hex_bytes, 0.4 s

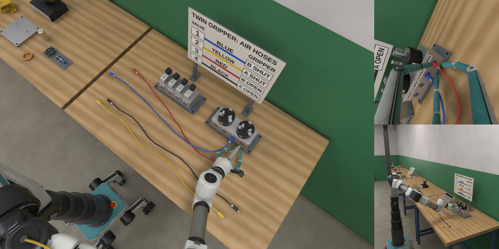R 236 1056 311, 53 57 63, -37 82 -43, 35, tips 0 -24 200, 21 12 200, -20 12 200. Camera 1998, 0 92 38, 100 -1 0

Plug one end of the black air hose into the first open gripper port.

94D8ED5F97DCBB5AABC068007E88018138108007EA80F803
